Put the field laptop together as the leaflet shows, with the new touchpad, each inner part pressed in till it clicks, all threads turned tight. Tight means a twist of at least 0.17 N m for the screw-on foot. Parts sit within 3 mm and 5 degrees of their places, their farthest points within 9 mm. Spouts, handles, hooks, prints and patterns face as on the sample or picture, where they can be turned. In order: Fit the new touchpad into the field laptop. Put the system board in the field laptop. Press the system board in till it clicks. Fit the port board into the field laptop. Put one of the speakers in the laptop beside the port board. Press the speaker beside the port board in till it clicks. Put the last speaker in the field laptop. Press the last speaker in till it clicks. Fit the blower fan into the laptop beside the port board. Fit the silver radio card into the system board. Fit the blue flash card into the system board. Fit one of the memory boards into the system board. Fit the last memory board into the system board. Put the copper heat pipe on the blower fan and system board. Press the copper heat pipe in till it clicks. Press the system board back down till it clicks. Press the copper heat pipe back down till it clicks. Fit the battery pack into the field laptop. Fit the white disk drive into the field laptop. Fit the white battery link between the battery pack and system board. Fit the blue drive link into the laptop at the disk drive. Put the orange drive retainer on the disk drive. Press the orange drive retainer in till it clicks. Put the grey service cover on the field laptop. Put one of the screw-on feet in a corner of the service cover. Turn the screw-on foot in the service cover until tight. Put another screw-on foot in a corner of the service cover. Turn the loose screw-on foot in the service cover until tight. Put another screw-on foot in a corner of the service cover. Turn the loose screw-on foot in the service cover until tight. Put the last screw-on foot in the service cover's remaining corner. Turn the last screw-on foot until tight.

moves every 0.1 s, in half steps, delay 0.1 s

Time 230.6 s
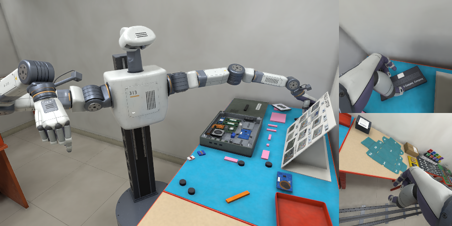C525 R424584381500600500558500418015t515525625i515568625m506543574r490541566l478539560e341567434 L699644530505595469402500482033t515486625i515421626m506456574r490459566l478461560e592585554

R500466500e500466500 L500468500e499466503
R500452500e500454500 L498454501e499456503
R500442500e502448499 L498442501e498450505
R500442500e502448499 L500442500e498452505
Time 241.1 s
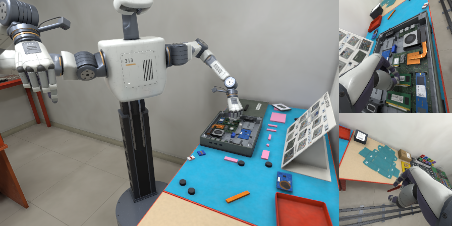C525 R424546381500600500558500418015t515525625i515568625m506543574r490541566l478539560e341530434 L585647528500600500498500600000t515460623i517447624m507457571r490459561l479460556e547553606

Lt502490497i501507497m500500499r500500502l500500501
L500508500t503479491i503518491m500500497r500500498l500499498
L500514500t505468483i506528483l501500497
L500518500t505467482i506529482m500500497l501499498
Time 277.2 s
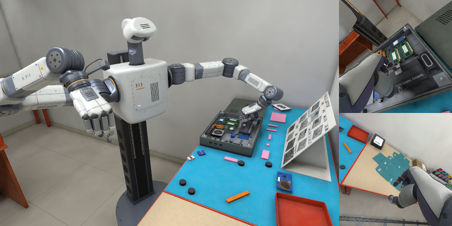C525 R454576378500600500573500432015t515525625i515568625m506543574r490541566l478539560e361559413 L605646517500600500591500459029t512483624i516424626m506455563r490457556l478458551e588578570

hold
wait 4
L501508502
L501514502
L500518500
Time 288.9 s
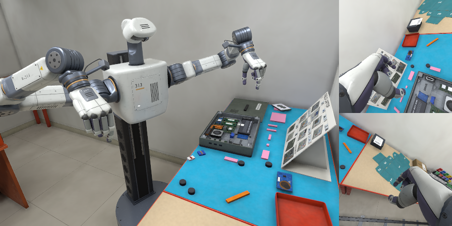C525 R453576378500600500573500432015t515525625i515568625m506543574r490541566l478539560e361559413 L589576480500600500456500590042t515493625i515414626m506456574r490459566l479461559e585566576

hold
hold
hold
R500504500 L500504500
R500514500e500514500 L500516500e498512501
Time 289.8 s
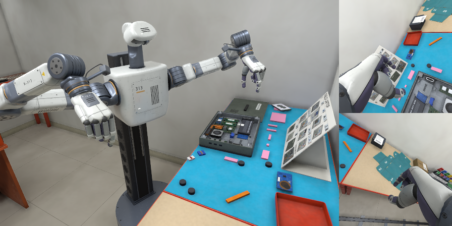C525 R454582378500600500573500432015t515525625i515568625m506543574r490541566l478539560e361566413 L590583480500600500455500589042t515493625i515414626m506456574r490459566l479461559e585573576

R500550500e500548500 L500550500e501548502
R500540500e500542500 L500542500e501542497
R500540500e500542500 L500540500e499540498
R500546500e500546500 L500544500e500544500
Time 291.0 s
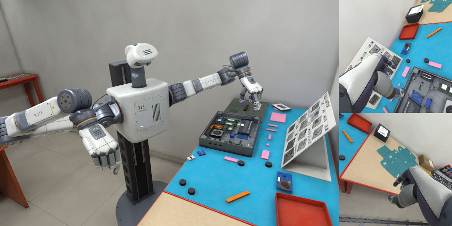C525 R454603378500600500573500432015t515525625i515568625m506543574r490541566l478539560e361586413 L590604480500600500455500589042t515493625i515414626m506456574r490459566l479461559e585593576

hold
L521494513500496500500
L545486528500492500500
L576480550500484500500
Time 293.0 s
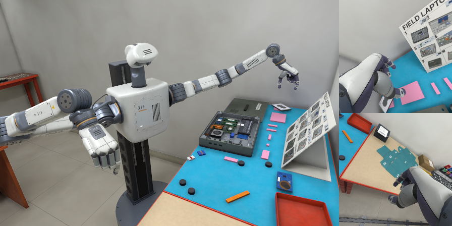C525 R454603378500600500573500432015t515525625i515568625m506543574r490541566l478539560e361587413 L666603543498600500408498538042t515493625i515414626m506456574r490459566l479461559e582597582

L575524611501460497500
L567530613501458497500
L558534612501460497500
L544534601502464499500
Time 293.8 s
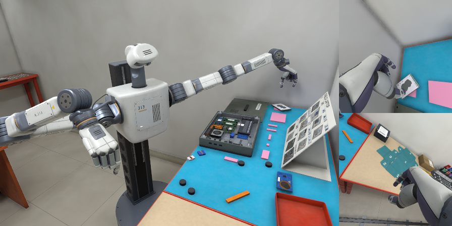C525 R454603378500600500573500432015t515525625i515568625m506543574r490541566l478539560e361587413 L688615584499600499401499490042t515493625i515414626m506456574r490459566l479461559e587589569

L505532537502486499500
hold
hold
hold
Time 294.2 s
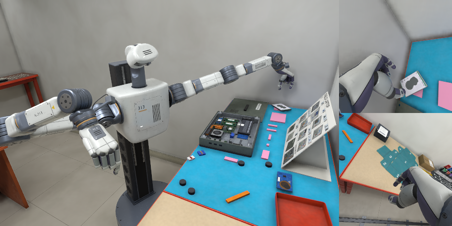C525 R454603378500600500573500432015t515525625i515568625m506543574r490541566l478539560e361587413 L689621590499600499402499482042t515493625i515414626m506456574r490459566l479461559e587589568

hold
hold
L503514503
L505534502e494528522
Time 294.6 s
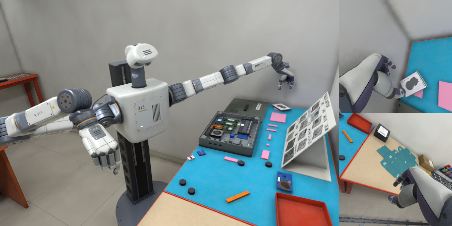C525 R454603378500600500573500432015t515525625i515568625m506543574r490541566l478539560e361587413 L689620590499600499402499482042t515493625i515414626m506456574r490459566l479461559e587589568

L505558502502498499500e489550551
L502576504
L500586504
L499586503
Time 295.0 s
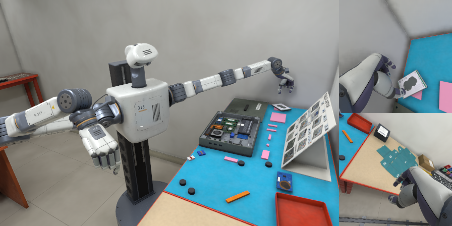C525 R454604378500600500573500432015t515525625i515568625m506543574r490541566l478539560e361587413 L689630590500600501402500481042t515493625i515414626m506456574r490459566l479461559e586596575

L500584500
L501580502
L501562502
L501542502
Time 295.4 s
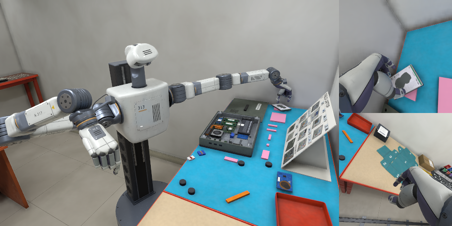C525 R454603378500600500573500432015t515525625i515568625m506543574r490541566l478539560e361587413 L689646591500600500402500481042t515493625i515414626m506456574r490459566l479461559e584603580

L500522500
L500514500502500499500
hold
L500504500
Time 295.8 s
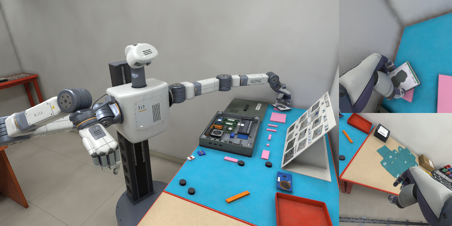C525 R454603378500600500573500432015t515525625i515568625m506543574r490541566l478539560e361587413 L690653591500600501402500481043t515493625i515414626m506456574r490459566l479461559e584604580

L500502500
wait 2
Lt500495500i500504500
hold
Li500504500
Lt500496500i500504500
Lt500496500i500505500
hold
Lt500499500i500501500
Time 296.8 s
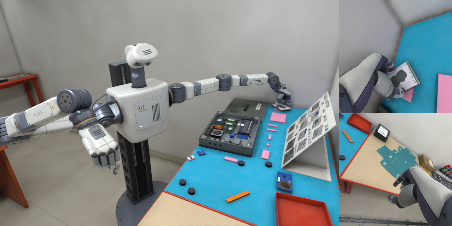C525 R453603378500600500573500432015t515525625i515568625m506543574r490541566l478539560e361587413 L689653591500600501402500481038t515491624i515420625m506456574r490459566l479461559e583604580

Lt501492499i501507499m500500499r500500499l500500499
Lt501484498i502514498m500500497r500500497l500500497
Lt501478497i502520497
Lm500500497r500500497
Lm500500497r500500497l501499498
Lm500500497l501499498
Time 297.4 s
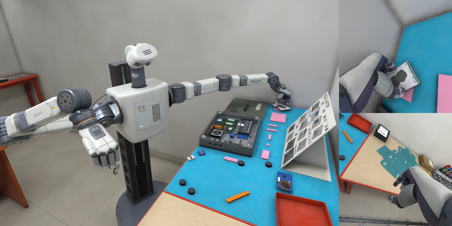C525 R453603378500600500573500432015t515525625i515568625m506543574r490541566l478539560e361587413 L689653591500600501402500481037t515491624i515420625m506456571r490459562l479461557e583604580

Lm500500497r500500497l501499498
Lm500500497l500500498
Lm500500497r500499497l500500498
hold
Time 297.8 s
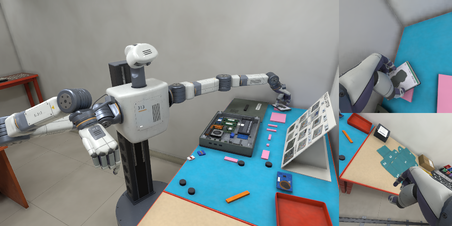C525 R453603378500600500573500432015t515525625i515568625m506543574r490541566l478539560e361587413 L689653591500600501402500481037t515491624i515420625m506456567r490459559l479460554e583604580

Lm500500497r500499498l500499498
hold
hold
L500496500m500499499r500499499l500499499
L499484498
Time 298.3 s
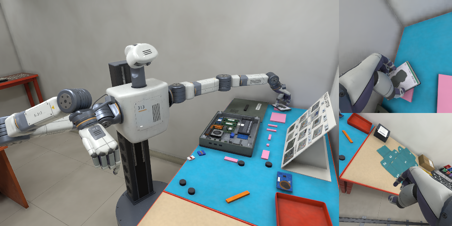C525 R453603378500600500573500432015t515525625i515568625m506543574r490541566l478539560e361587413 L689653591500600501402500481037t515491624i515420625m506456563r490458557l478459552e583604581

L492456491500502500500
L481426478500508500500
L458412455500516500500
L439414435500522500500
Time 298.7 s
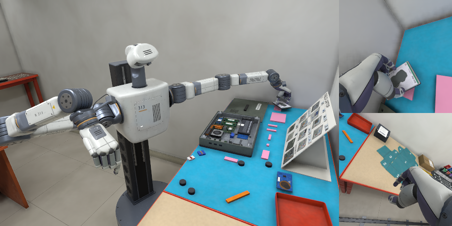C525 R454603378500600500573500432015t515525625i515568625m506543574r490541566l478539560e361587413 L688645589500600501401500483038t515490624i515420625m506455563r490458556l478458551e582603584

L425422419500528500500
L420424411498530501500
L415430406498532501500e472514532
L413430405498532501500e480514520
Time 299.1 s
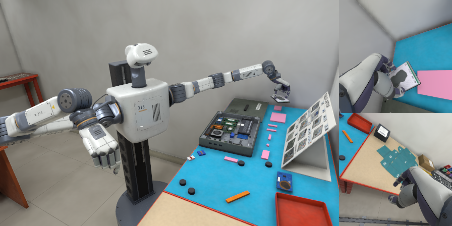C525 R454603378500600500573500432015t515525625i515568625m506543574r490541566l478539560e361587413 L673628573501600501400501502038t515490624i515419626m506455563r490458556l478458551e573605596

L412434403499534503500e489510509
L411434401499534503500e496504502
L411438401499534503500
L411440401499534503500
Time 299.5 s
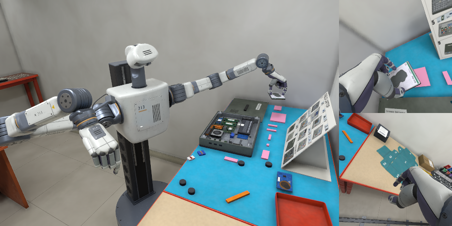C525 R454603378500600500573500432015t515525625i515568625m506543574r490541566l478539560e361587413 L657615554501600501403501523038t515490624i515419626m506455563r490458556l478458551e571607598

L413442401499534503500
L412444399499534503500
L409444398499534503500
L409446398501534502500
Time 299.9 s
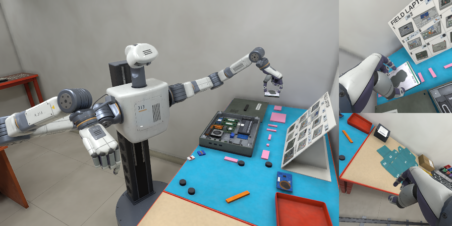C525 R454603378500600500573500432015t515525625i515568625m506543574r490541566l478539560e361587413 L640604536501600500410501543038t515490624i515419626m506455563r490458556l478458551e574605595

L409448396499536503500
L409450396499536503500
L408452399499534503500
L408454399500534500500
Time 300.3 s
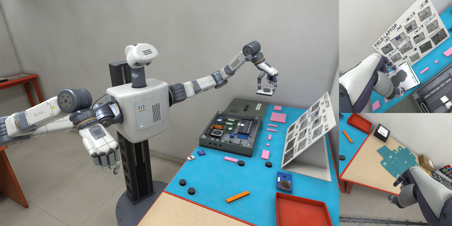C525 R454603378500600500573500432015t515525625i515568625m506543574r490541566l478539560e361587413 L625595519501600500420500560038t515490624i515419626m506455563r490458556l478458551e578601589

L408456399500534500500e529462441
L408460399499536503500e527460438
L407464397499536503500e525456432
L408470399499534503500e523460429
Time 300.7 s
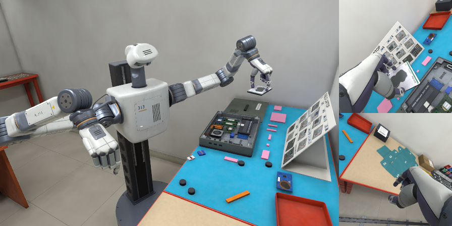C525 R454603378500600500573500432015t515525625i515568625m506543574r490541566l478539560e361587413 L605586497501600500438500579038t515490624i515419626m506455563r490458556l478458551e585593575

L420482413500530500500e517468440
L439496435500522500500e511480456
L464504463500514500500
hold
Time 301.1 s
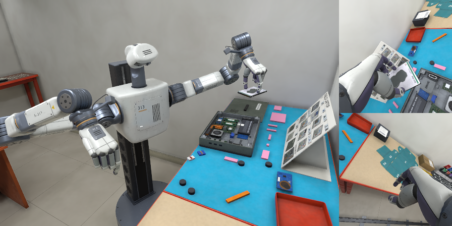C525 R454604378500600500573500432015t515525625i515568625m506543574r490541566l478539560e361587413 L591583481501600501454500589038t515490624i515419626m506455563r490458556l478458551e588588565

L499500498
hold
hold
R500498500 L500496500
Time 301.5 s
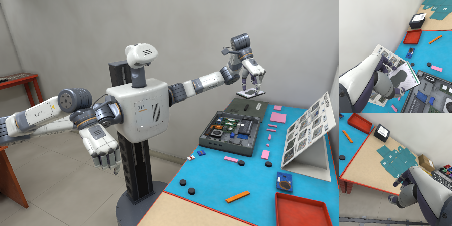C525 R454603378500600500573500432015t515525625i515568625m506543574r490541566l478539560e361587413 L590584480501600500455500589038t515490624i515419626m506455563r490458556l478458551e588588565

R500486500e498484501 L500486500e500486500
R500470500e498468501 L500470500e501470502
R500454500e498452501 L500454500e499452503
R498444501e500448500 L501444502e499446498
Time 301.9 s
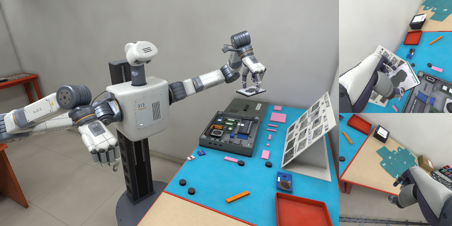C525 R454600378500600500573500432015t515525625i515568625m506543574r490541566l478539560e361584413 L590580480500600500455500589038t515490624i515419626m506455563r490458556l478458551e588585565

R498438501e502446499 L500438500e500446496
R500442500e502446499 L500440500e500446496
R500446500e502446499 L500444500e499448498
R500454500e500452500 L500452500e500452500
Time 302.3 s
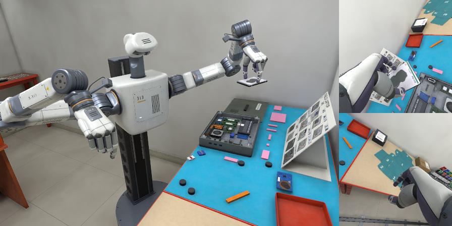C525 R454587378500600500573500432015t515525625i515568625m506543574r490541566l478539560e361571413 L590567480501600500455500589038t515490624i515419626m506455563r490458556l478458551e588572564

R500452500e500452500 L498452501e500454500
R500456500e500454500 L500454500e500454500
R500456500e500454500 L500454500e499454503
R500466500e498460501 L500464500e500458504
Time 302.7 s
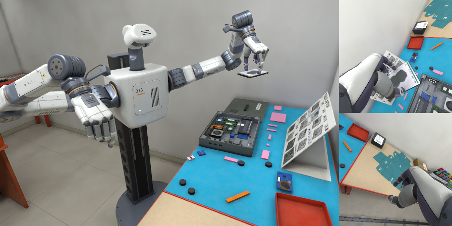C525 R454578378500600500573500432015t515525625i515568625m506543574r490541566l478539560e361562413 L590558480501600500455500589038t515490624i515419626m506455563r490458556l478458551e588563564

R500478500e496472502 L498478501e499472507
hold
hold
R500500500
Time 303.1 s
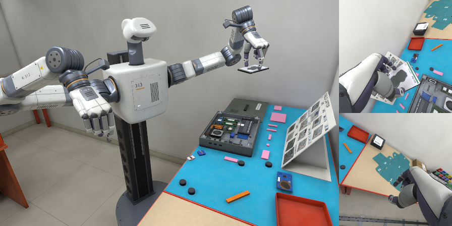C525 R454576378500600500573500432015t515525625i515568625m506543574r490541566l478539560e361559413 L590556481501600500455500589038t515490624i515419626m506455563r490458556l478458551e588560566

hold
hold
L499516503500516500500
L499540503500538500500
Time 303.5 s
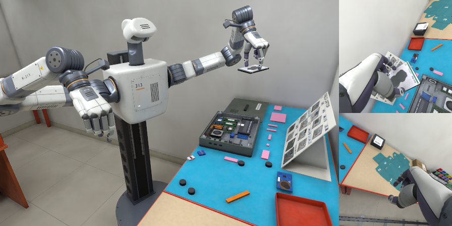C525 R454576378500600500573500432015t515525625i515568625m506543574r490541566l478539560e361559413 L590556480501600500455500589038t515490624i515419626m506455563r490458556l478458551e588560565

L500572504500564500500
L499592507498582501500
L498604510498590501500
L497608508498594501500
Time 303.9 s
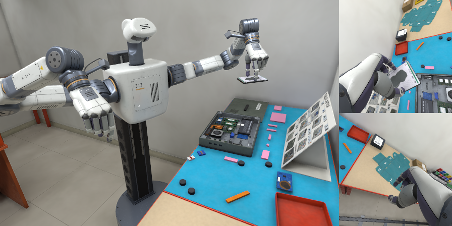C525 R454575378500600500573500432015t515525625i515568625m506543574r490541566l478539560e361559413 L589573482501600500505500600038t515490624i515419626m506455563r490458556l478458551e586569573

L496608506500594500500
L496606506500594500500e504518494
L497608508500596500500e508510479
L497606508500594500500e515514465
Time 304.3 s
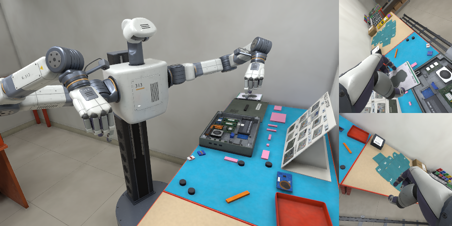C525 R454575378500600500573500432015t515525625i515568625m506543574r490541566l478539560e361558413 L589594483500600500562500578038t515490624i515419626m506455563r490458556l478458551e587573573

L497608508500594500500e517518453
L496608506500596500500
L496606506500594500500
L496606506500594500500
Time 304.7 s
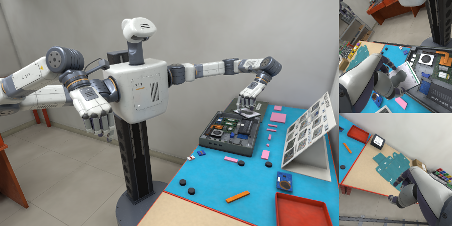C525 R454576378500600500573500432015t515525625i515568625m506543574r490541566l478539560e361558413 L588612484500600500594500534038t515490624i515419626m506455563r490458556l478458551e589576566

L497608508500594500500
L497606508500592500500e510530437
L496588506500578500500e506520449
L497564503499558498500
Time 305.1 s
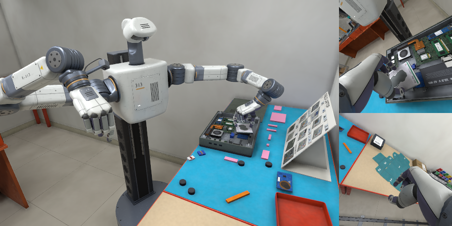C525 R454575378500600500573500432015t515525625i515568625m506543574r490541566l478539560e361558413 L587633486500600501596501473038t515490624i515419626m506455563r490458556l478458551e592582554

L499534503499532498500
L498512501
hold
hold
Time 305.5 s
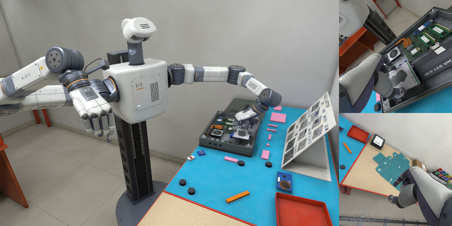C525 R454575378500600500573500432015t515525625i515568625m506543574r490541566l478539560e361558413 L587639486500600500589500455038t515490624i515419626m506455563r490458556l478458551e592584549

hold
L498506501
L499514503
L499528503
L499538503
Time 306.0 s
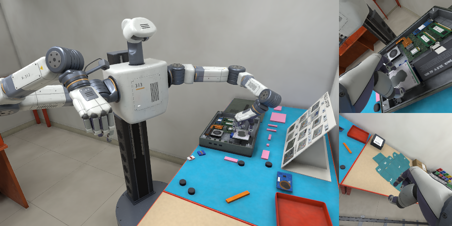C525 R454576378500600500573500432015t515525625i515568625m506543574r490541566l478539560e361558413 L587640486500600500589500455038t515490624i515419626m506455563r490458556l478458551e592584549

L498534501498500501500
L500524500
L500512500
L500508500
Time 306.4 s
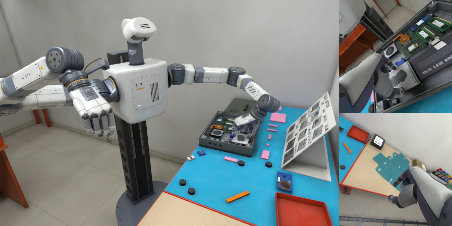C525 R454576378500600500573500432015t515525625i515568625m506543574r490541566l478539560e361558413 L587647486500600499589500455038t515490624i515420626m506455563r490458556l478458551e592587549

hold
hold
hold
L500510500
L500514500
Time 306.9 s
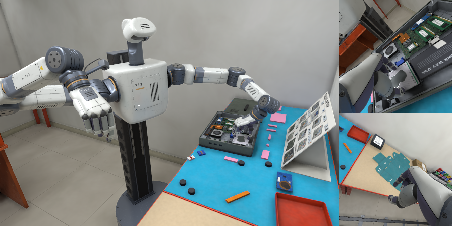C525 R453576378500600500573500432015t515525625i515568625m506543574r490541566l478539560e361558413 L587647486500600500589500455038t515490624i515420625m506455563r490458556l478458551e592587549

L500520500
L500524500
L503528501
L503532501
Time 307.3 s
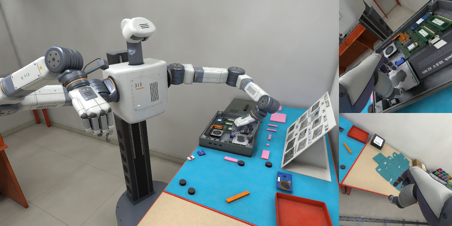C525 R453575378500600500573500432015t515525625i515568625m506543574r490541566l478539560e361558413 L587647486500600499589500455038t515491624i515420625m506455563r490458556l478458551e592587549

L503532501
hold
hold
hold
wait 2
